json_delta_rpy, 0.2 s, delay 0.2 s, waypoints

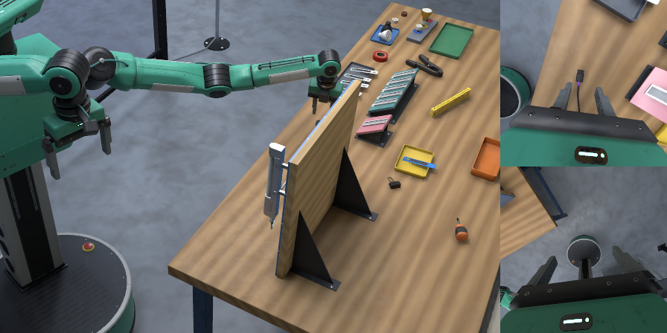R 589 -95 482, 0 0 -100, 0 -100 0, 110. L 452 896 66, -5 9 -99, 85 53 1, 46. Base. Camera 1502 -551 1324, -52 55 -65, 69 72 5

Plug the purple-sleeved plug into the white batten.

{"right": {"position": {"x": 0.6, "y": -0.4, "z": -0.5}, "rotation": {"roll": 0.1, "pitch": -0.1, "yaw": 0.0}}, "left": {"position": {"x": -6.9, "y": -7.2, "z": -30.0}, "grip": 0.33}, "base": {"forward": -0.1, "left": 0.3, "turn_left": 0.1}}
